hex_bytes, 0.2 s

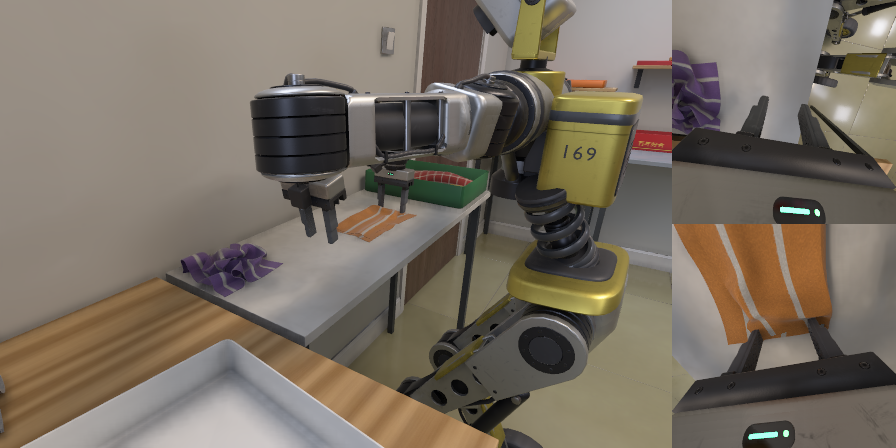R 175 398 1206, -2 100 -2, -82 -1 57, 64. L -25 289 718, 15 97 19, 79 -1 -61, 42. Base. Camera 413, 0 35 94, 100 -1 0

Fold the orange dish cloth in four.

7F97E18008008008005F88008008008008008009D5800800800
